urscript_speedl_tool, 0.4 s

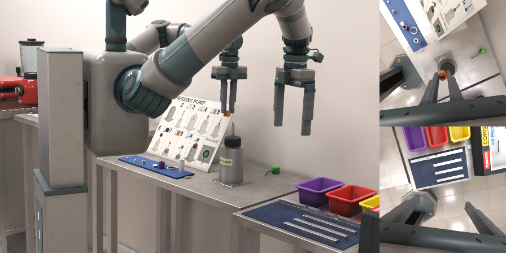R 295 284 1506, 0 100 0, 39 0 -92, 128. L 152 324 2021, -1 100 0, 91 1 41, 22. Base. Camera 602, 0 19 98, 100 -3 0

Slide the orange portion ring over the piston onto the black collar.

speedl(in_tool([0.000, 0.001, 0.000, 0.00, 0.00, 0.00]), a=5) # right
rq_move(0) # right
speedl(in_tool([-0.018, 0.016, 0.024, 0.00, 0.00, 0.00]), a=5) # left
rq_move(252) # left
set_base([0.000, 0.000, 0.000])
